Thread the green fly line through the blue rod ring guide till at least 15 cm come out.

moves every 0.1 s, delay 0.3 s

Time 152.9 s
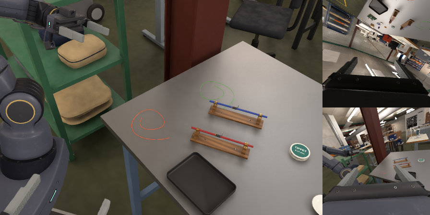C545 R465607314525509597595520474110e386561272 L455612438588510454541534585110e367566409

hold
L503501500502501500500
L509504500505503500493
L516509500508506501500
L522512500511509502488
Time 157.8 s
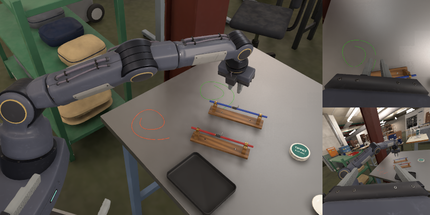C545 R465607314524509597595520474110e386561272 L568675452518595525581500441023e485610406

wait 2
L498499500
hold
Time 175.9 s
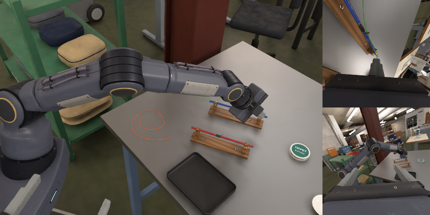C545 R465607314525509597595520474110e386561272 L586675419564574521561434545000e479600382

L524501482488498495500
L522509483489498495500
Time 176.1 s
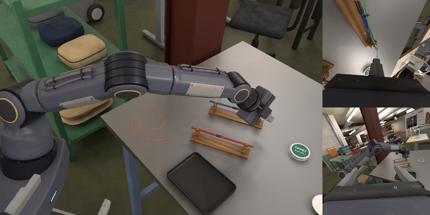C545 R465607314525509597595520474110e386561272 L592675414567573516557436552000e481603383

L516517488491498496500
L511521491494499497500
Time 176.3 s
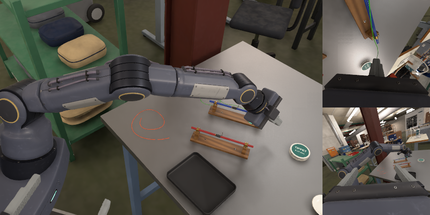C545 R465607314525509597595520474110e386561272 L597675410569572511554439558000e483607385

L507519495496499497500
L503514497
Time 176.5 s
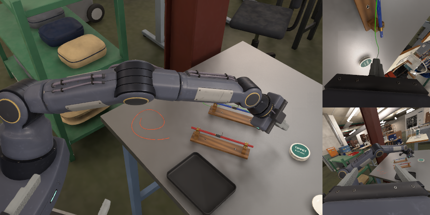C545 R465607314525509597595520474110e386561272 L602677407571570506551442564000e486612387

L500507499499500499500
hold
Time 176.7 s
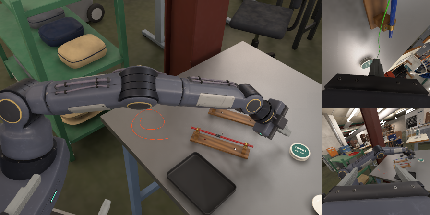C545 R465607314525509597595520474110e386561272 L604682405572569504550444566000e487617388

hold
hold
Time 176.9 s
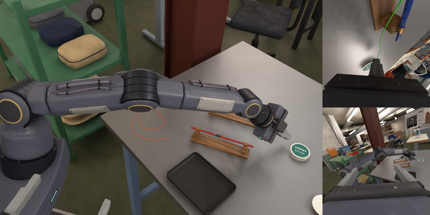C545 R465607314525509597595520474110e385561272 L604685405573568504549444567000e488620389

hold
hold
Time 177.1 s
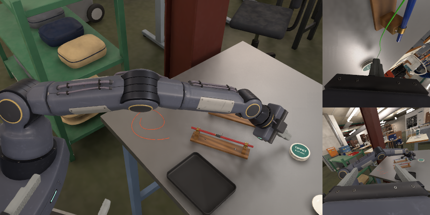C545 R465607314524509597595520474110e385561272 L604685405573568503549444567000e488620389

hold
hold
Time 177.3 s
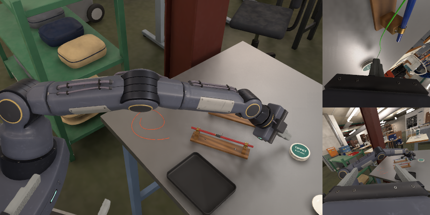C545 R465607314524509597595520474110e385561272 L604685405573568503549444567000e488620389

hold
L499499500500500500522
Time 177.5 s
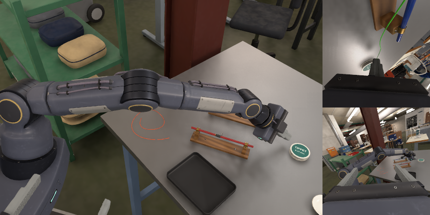C545 R465607314524509597595520474110e386561272 L604685405573568503549444567000e488620389

hold
hold
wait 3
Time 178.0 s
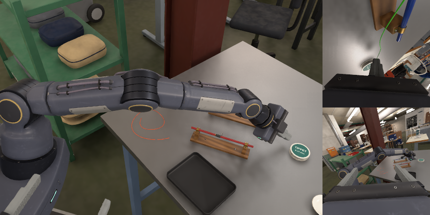C545 R465607314524509597595520474110e386561272 L604685405573568503549444567000e488620389

hold
hold
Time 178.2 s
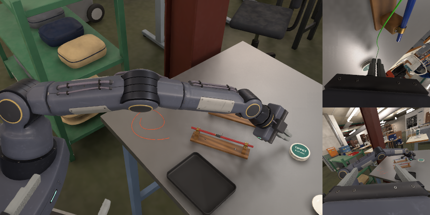C545 R465607314524509597595520474110e386561272 L604685405573568503549444567010e488620389

L499494500500500500505
L498486501
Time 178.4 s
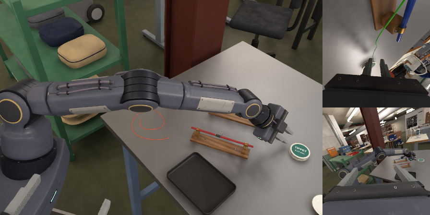C545 R465607314524509597595520474110e386561272 L604685405573568503549444567022e488620389

L498474501500500500509
L496465502
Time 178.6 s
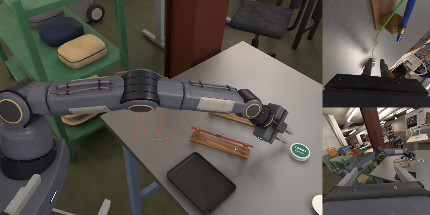C545 R465607314524509597595520474110e386561272 L604685405573568503549444567022e488620389

L492459506498498500515e492477496
L484459512496495501500
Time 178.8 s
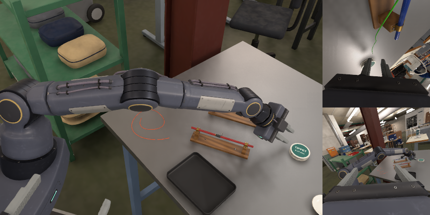C545 R465607314524509597595520474110e386561272 L604683405573568503549444567027e488619389

L475464518494491501520
L467469524491488502500
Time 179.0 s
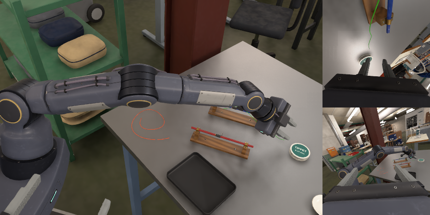C545 R465607314524509597595520474110e386561272 L604676405573568503549444567036e487615389

L462474528490486502523
L460476530490485503500
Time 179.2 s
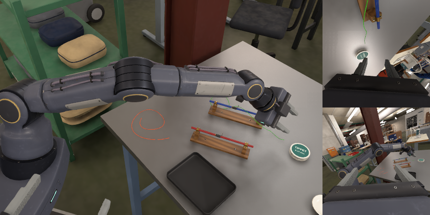C545 R465607314524509597595520474110e386561272 L601667407573569504547447570051e484608387

L461477529490486503520
L464479526490487502500
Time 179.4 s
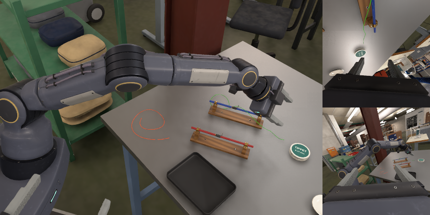C545 R465607314524509597595520474110e386561272 L595661412572570506541451577069e480599387

L469482524491488502508
L476486517494491502500
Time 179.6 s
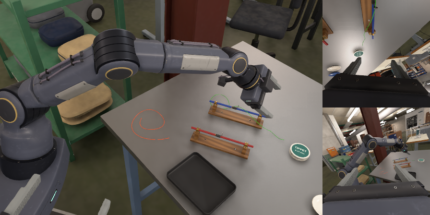C545 R465607314524509597595520474110e386561272 L587656418570571508533458584088e475591388

L485492510497495501500
L494496504499498501500
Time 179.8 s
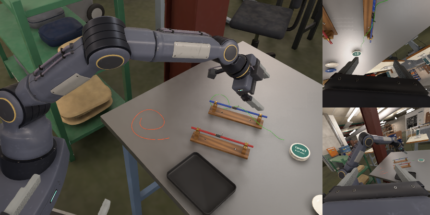C545 R465607314524509597595520474110e386561272 L579651424568573509526465590103e470585389

hold
hold
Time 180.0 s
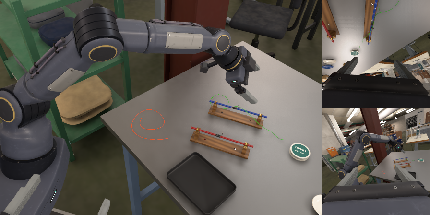C545 R465607314524509597595520474110e386561272 L574648428566574510520470593109e467581390

hold
hold
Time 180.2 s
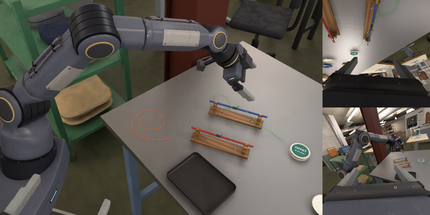C545 R465607314524509597595520474110e386561272 L573648429566575510518471594109e466581390

hold
hold
